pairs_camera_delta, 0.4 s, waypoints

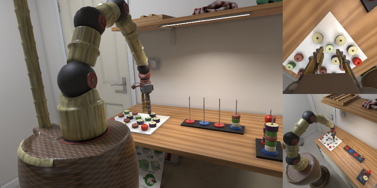R 41 105 1287, 9 97 22, 33 18 -93, 48. Base. Camera 482, -8 -97 -23

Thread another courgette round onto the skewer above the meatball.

position x=-1 y=+16 z=+4 rotation rx=+0.4 ry=-0.1 rz=+0.4
